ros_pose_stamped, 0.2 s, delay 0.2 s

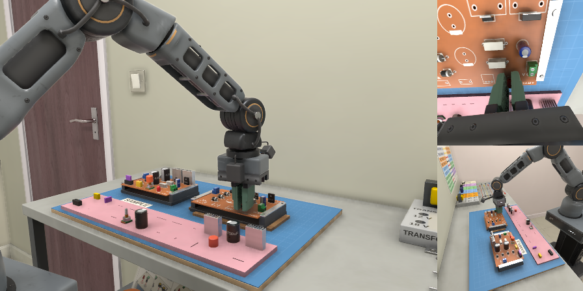R 509 -229 62, 1 -1 -100, -4 -100 1, 8. Base. Camera -141 -496 306, 88 44 -17, 44 -90 -1
pose: {position: {x: 0.5089, y: -0.2290, z: 0.0618}, orientation: {x: 1.000, y: -0.020, z: 0.004, w: 0.005}}
gripper: {position: 0.0084}
base: {forward: 0.0000, left: 0.0000, turn_left: 0.000}

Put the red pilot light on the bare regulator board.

pose: {position: {x: 0.5088, y: -0.2292, z: 0.0506}, orientation: {x: 0.983, y: -0.184, z: -0.001, w: 0.003}}
gripper: {position: 0.0000}
